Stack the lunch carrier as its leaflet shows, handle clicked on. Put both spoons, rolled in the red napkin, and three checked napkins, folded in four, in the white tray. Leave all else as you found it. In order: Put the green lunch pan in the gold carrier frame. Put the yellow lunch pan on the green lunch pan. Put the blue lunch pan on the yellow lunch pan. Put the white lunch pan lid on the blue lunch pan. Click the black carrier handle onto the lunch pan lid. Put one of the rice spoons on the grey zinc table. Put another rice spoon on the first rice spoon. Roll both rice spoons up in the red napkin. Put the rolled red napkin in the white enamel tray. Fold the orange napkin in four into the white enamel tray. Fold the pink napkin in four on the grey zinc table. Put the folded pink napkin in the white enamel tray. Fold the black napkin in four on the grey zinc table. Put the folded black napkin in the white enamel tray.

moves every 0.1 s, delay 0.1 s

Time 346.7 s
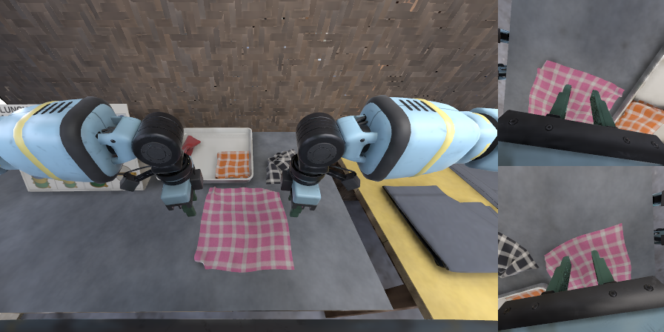C546 R529599304500600501493501400036e605535288 L464599304500600500491500600034e390535284 E500546

R499500491 L501500492500510500500
R499500497499498500500
hold
hold
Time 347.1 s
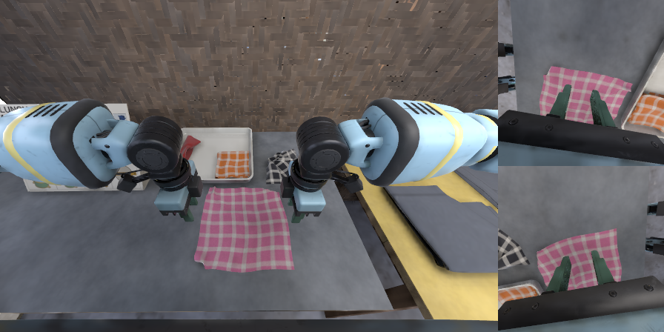C546 R529599302500600500499500400036e605535288 L464599302500600500500500600034e389535284 E500546

R500511505 L500511505
R500522511 L500522509
R500527513 L500527512
R501526513 L501526512
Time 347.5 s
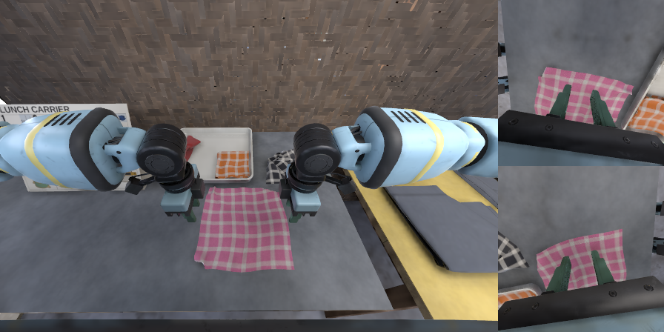C546 R529606306500600499499499400036e604539289 L464606305500600500500500600034e390539285 E500546

R500526513e495510503 L501526511
R500526513 L500526511
R500526513 L500526511
R500525512 L500525510
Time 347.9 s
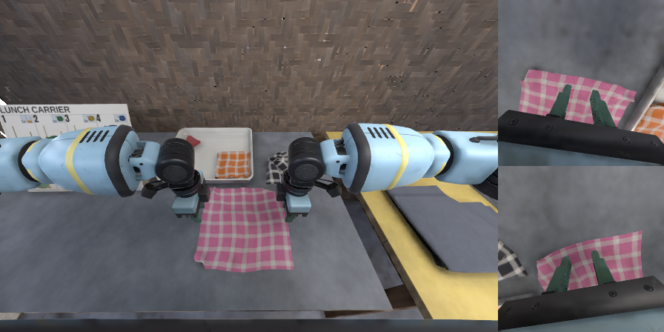C546 R529618311500600499499499400036e601545290 L464618310500600500500500600034e393546287 E500546

R500518507 L501518507e505506503
R500512502 L500512502
R500508500 L500508500
R500508500 L500508500
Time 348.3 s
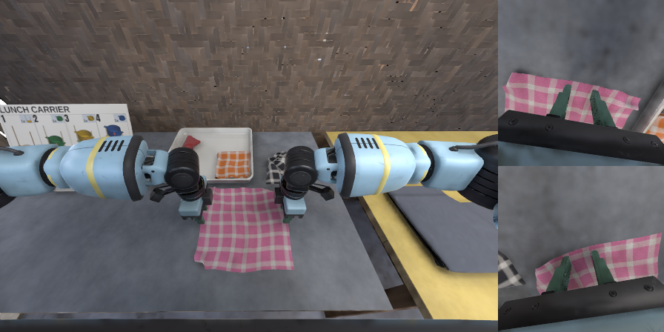C546 R529624313500600500499500400036e600548291 L464624312500600500500500600034e394548288 E500546

R500508500 L500508500
R500508500 L500508500
R500508500 L500508500
R500507500 L500508500
